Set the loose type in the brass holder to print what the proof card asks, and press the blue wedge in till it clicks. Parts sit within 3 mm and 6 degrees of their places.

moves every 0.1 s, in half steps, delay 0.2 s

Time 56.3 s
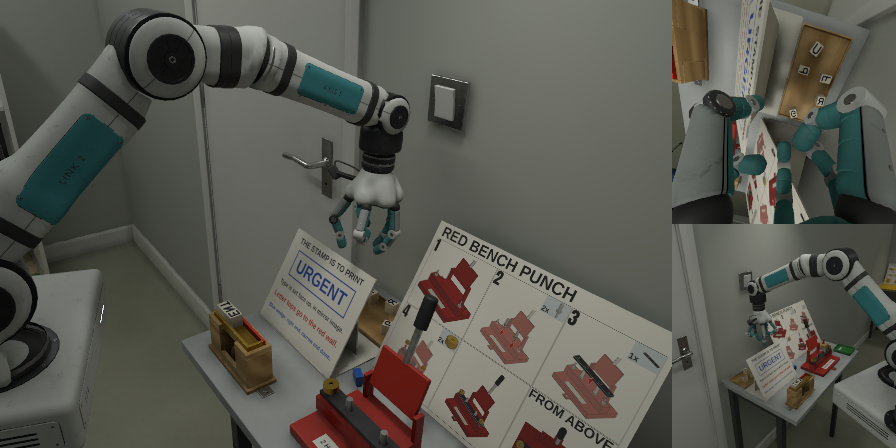C526 R522624479495600494600505493044t500451647i525492608m512516646r488517646l474491608e446528423

R539592496482526479500
R525590479482532488500
R512582466482534495500
R502562462487530500500
R499538468490524501500
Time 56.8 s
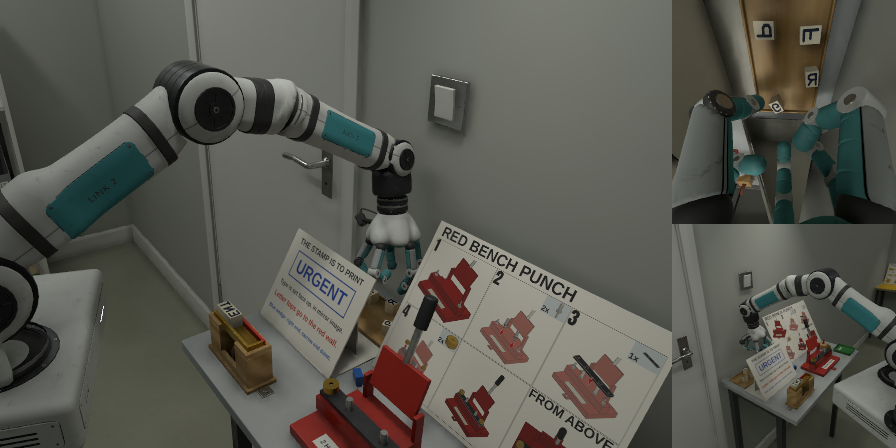C526 R533648477506597477594487468044t500451647i525492608m512516646r488517646l474491608e455545433

R499516481495514502500
R499504493
hold
hold
Rt500511500
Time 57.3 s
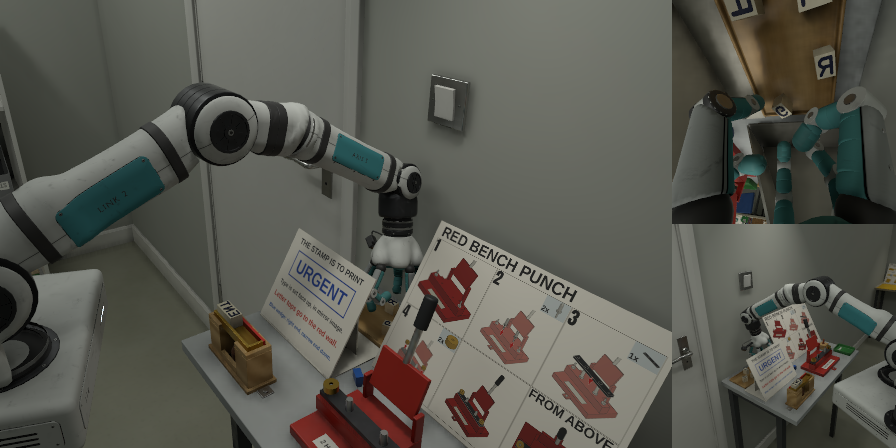C526 R534656472501596471588485455044t500451647i525492608m512516646r488517646l474491608e459553434

Rt500513500
Rt500513499
hold
hold
Rt500501500
hold
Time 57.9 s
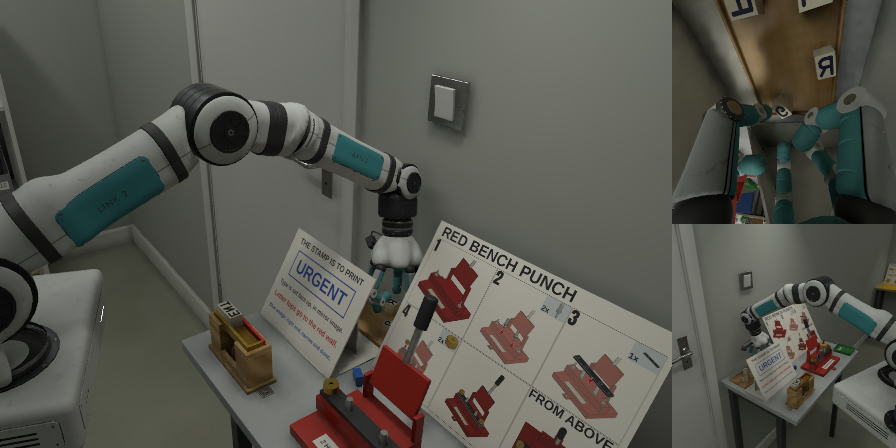C526 R534656472501596471588485455035t500464647i525492608m512516646r488517646l474491608e459553434

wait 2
R497510496
R497524496500498500500
R499530497
R499528497
R499526497
R499522497
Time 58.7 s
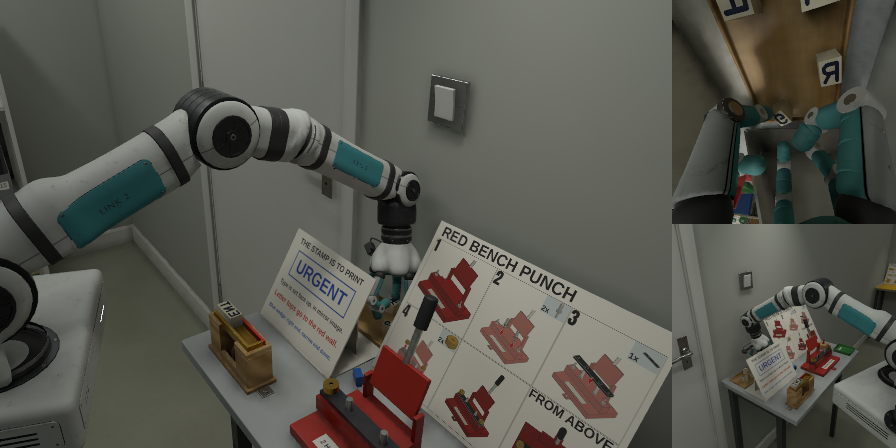C526 R533659472501596470589486456034t500465646i525492608m512516646r488517646l474491608e460555435

R499510497
hold
hold
hold
hold
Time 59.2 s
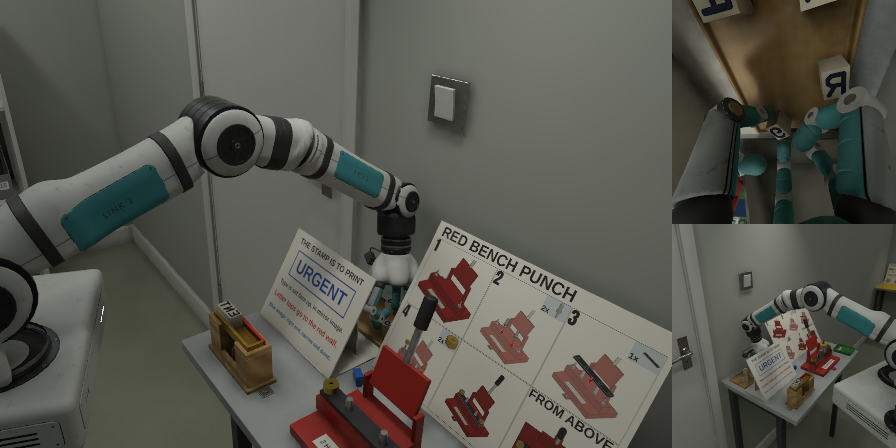C526 R534665472501596470589485456034t500465646i525492608m512516646r488517646l474491608e461558435

Rt500506502m497496500r503496500
Rt500509501
Rt500509500m497496500r503496500
Rt500509500m497496499r503496500
Rt500509500m496495499r503495499
Rt500509500r503495499
Rt500509499m496495498r503494498
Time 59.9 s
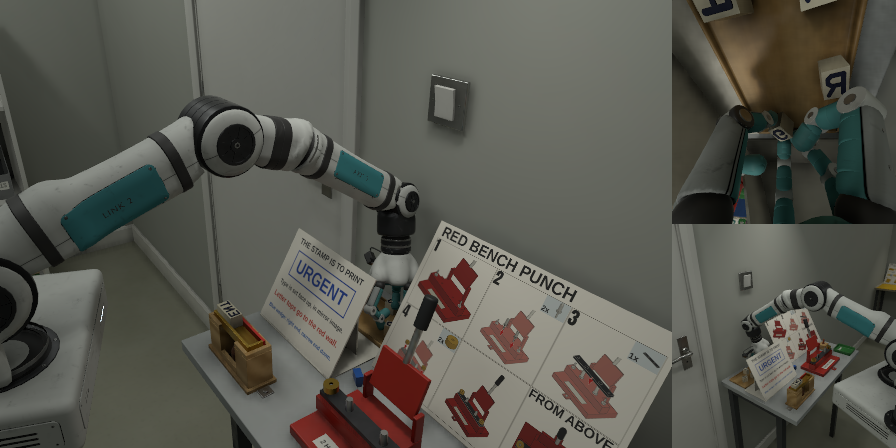C526 R534665472501596470589485456022t500475648i525492608m509513647r491513647l474491608e461558435

Rt500509499m496493497r503493497
Rt500510498
Rt500511497
Rm497493497
hold
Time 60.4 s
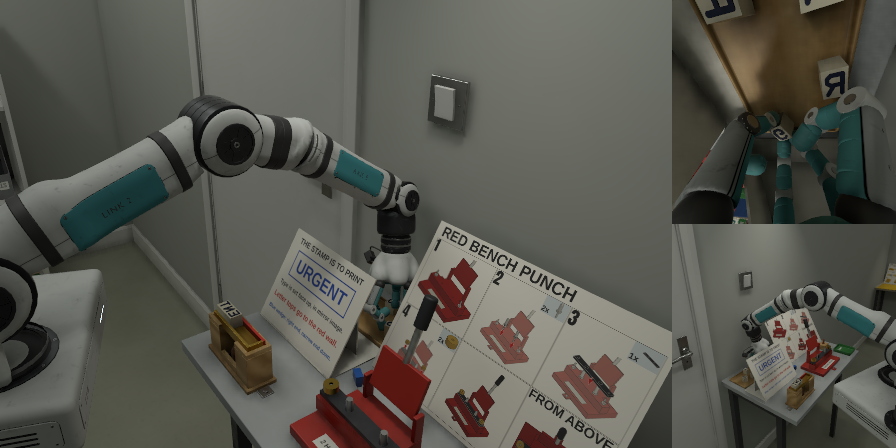C526 R534664472501596471589486456020t500477651i525492608m508513648r491513648l474491608e461558435

R499500497501498498500
R498480499501496498500
R498456504499490497500
R499426515498476495500
R497406523498462495500
R487396520496454498500
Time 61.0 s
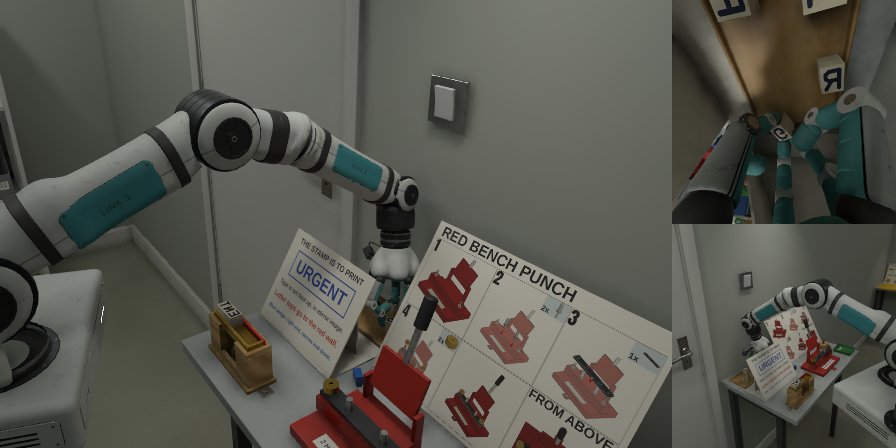C526 R534660473503596471590485460020t500477652i525492608m508513648r491513648l474491608e459554435

R474396513492454502500
R459398500493462505500
R445402488493470508500
R436408479494472511500
R428420477495472513500
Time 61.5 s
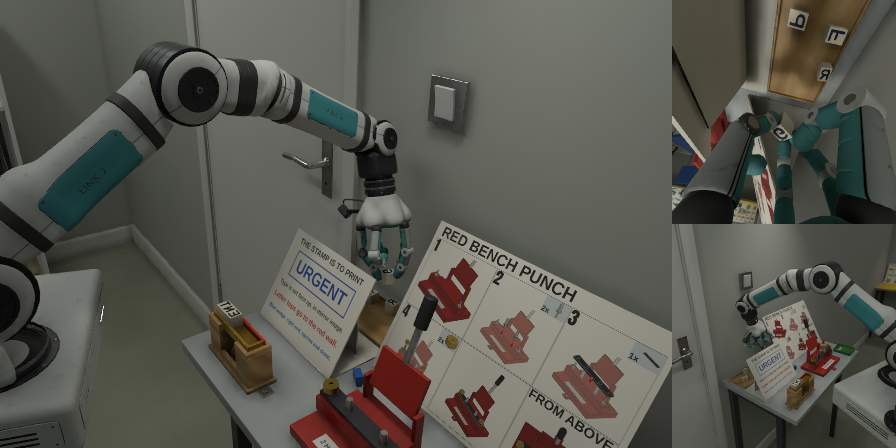C526 R529634477515594471599484498020t500477652i525492608m508513648r491513648l474491608e448537432

R415450468496474516500
R404482459495474518500
R403512456496476516500
R405532457497478514500
R406542456498478512500
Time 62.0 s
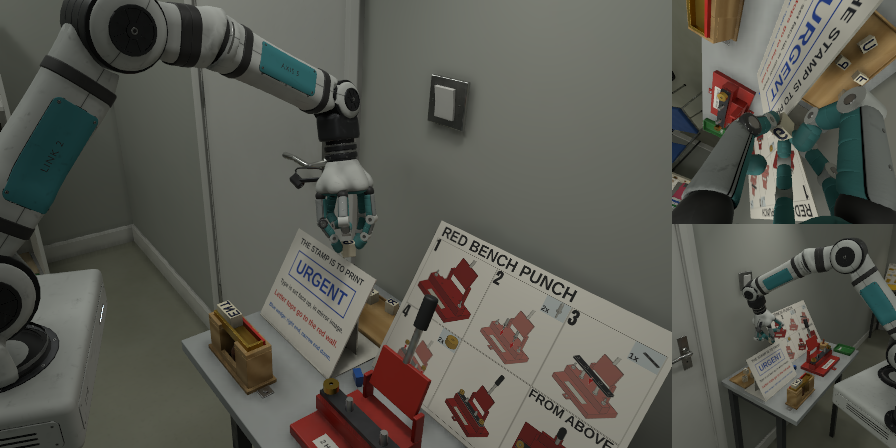C526 R508617470512595470597496525020t500477652i525492608m508513648r491513648l474491608e433519422

R407546458500478512500
R407548458500478512500
R409548457499478511500
R413546459499480511500
R422544464500482512500
